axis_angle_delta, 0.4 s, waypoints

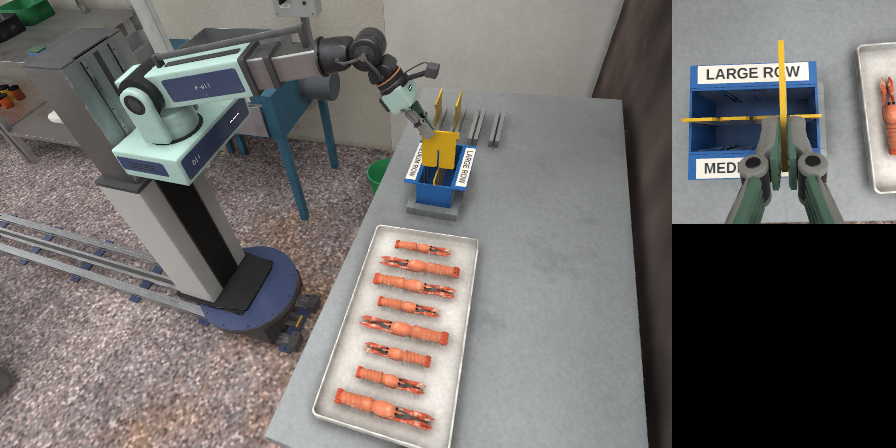R 753 77 222, 57 0 -82, 1 -100 0, 3. Base. Camera 929 -712 799, -35 59 -73, 92 37 -15

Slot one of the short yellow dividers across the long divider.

position: 0.1 0.0 -5.9; gripper: 0.0
